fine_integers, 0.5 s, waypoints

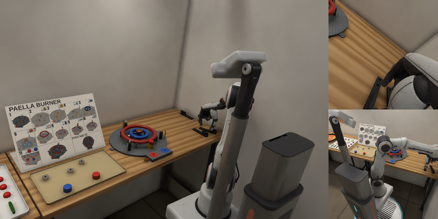R 489 -335 74, 0 1 -100, 99 12 0, 38, tips 22 25 177, 22 107 178, 8 62 106, -14 57 94, -30 56 84. Base. Camera -480 796 760, 72 -57 -39, -58 -81 12
48859,-33482,7354,-20806,-23522,-107,3788,2169,2540,17674,2168,10712,17795,849,6203,10575,-1413,5697,9408,-2995,5571,8437,0,0,0

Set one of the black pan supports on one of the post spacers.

48766,-33524,5213,-20805,-23519,-114,3776,2166,2565,17673,2152,10676,17808,891,6210,10567,-1427,5740,9431,-3020,5573,8412,0,-1,1
